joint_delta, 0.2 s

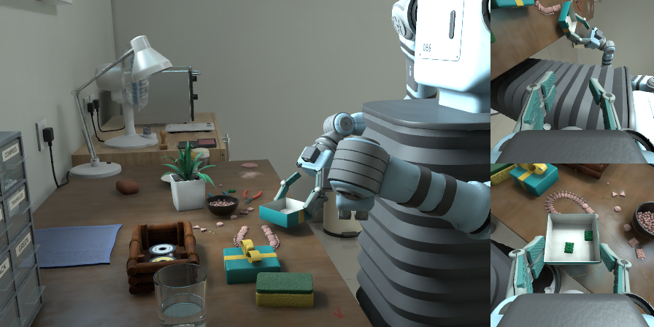R joints -27 31 121 47 -49 -28, 316 -217 53, 57 42 -71, 59 -81 0, 90. L joints 9 23 103 95 -108 15, 282 116 182, -26 -88 -41, -12 -39 91, 60. Torso joints 368. Camera 534 895 430, -9 -97 -24, -99 10 -2

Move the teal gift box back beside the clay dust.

R456536512400572665498 L500500501499500500500
